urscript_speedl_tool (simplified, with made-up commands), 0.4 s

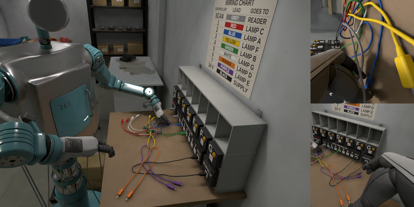R -180 397 430, -6 85 52, 97 -8 24, 96, tips 15 -12 123, 21 106 124, 4 106 125. L 101 677 1055, 67 74 4, -6 0 100, 14, tips 15 -26 124, 16 -67 125, 6 -43 74. Base. Camera 692, 1 46 89, 100 -3 0

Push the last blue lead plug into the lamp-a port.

right: speedl(in_tool([0.000, 0.000, 0.000, 0.00, 0.00, 0.00]), a=5)
right: rq_move(0)
right: set_thumb([0.000, 0.000, 0.000])
right: set_index([0.000, 0.000, 0.000])
right: set_middle([0.000, 0.000, 0.000])
left: speedl(in_tool([0.000, 0.000, 0.000, 0.00, 0.00, 0.00]), a=5)
left: rq_move(232)
left: set_thumb([-0.001, -0.010, 0.000])
left: set_index([0.000, 0.007, 0.000])
left: set_middle([0.000, 0.000, 0.000])
set_base([0.000, 0.000, 0.000])
